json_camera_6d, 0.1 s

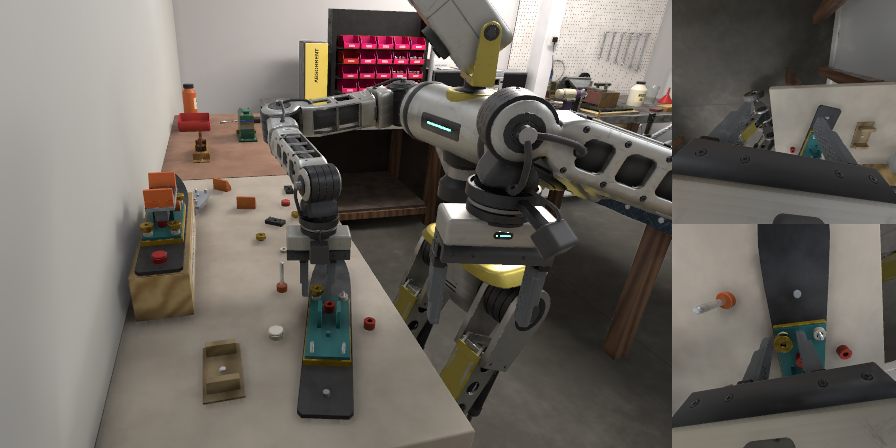R -35 120 847, -4 90 43, 100 0 10, 34. L 158 98 506, -3 91 42, -100 -3 -1, 88. Base. Camera 514, 3 -91 -42
{"right": {"position": [-0.035, 0.120, 0.847], "rotation": [-0.088, -0.431, 0.898, 0.995, -0.005, 0.095], "gripper": 0.034}, "left": {"position": [0.158, 0.098, 0.506], "rotation": [-0.008, 0.420, -0.907, -0.999, -0.032, -0.006], "gripper": 0.088}, "base": [0.000, 0.000, 0.000]}

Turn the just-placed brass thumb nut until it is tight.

{"right": {"position": [-0.035, 0.120, 0.847], "rotation": [-0.090, -0.432, 0.898, 0.995, -0.005, 0.097], "gripper": 0.000}, "left": {"position": [0.158, 0.098, 0.505], "rotation": [-0.008, 0.420, -0.907, -0.999, -0.032, -0.006], "gripper": 0.088}, "base": [0.000, 0.000, 0.000]}
